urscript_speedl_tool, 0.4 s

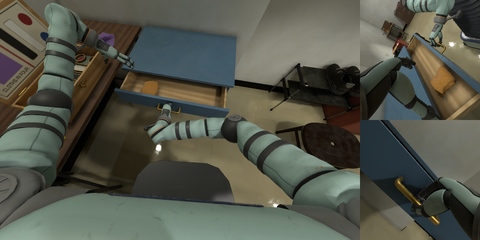R -68 584 320, 10 88 46, 19 -47 86, 0, tips 12 31 104, 18 39 101, 4 42 100. L -284 402 457, 4 98 17, -98 0 21, 81, tips 13 27 93, 18 -105 94, 4 -106 95. Base. Head 4 55. Camera 1287, -1 91 41, 100 1 0

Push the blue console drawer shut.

speedl(in_tool([0.001, 0.184, 0.097, 0.00, 0.00, 0.00]), a=5) # right
rq_move(255) # right
set_thumb([0.000, 0.000, 0.000]) # right
set_index([0.000, 0.000, 0.000]) # right
set_middle([0.000, 0.000, 0.000]) # right
speedl(in_tool([-0.002, 0.000, 0.001, 0.00, 0.00, 0.00]), a=5) # left
rq_move(0) # left
set_thumb([0.000, 0.000, 0.000]) # left
set_index([0.000, 0.000, 0.000]) # left
set_middle([0.000, 0.000, 0.000]) # left
set_base([0.001, 0.000, -0.001])
set_head([0.00, 0.00])
